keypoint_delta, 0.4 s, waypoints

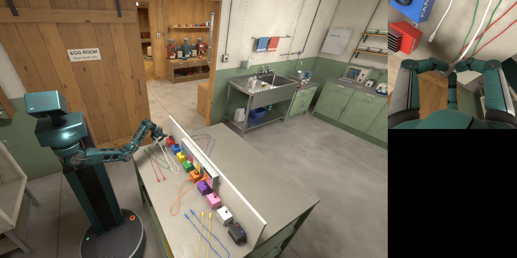R -277 940 1184, -4 99 13, -82 4 -57, 14, tips 0 -17 136, 13 7 136, -12 7 135. Base. Camera 1943, 2 56 83, 100 -3 0

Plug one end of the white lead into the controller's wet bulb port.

R521405459475484544496485564t500503499i497496498m500497499 B500500500
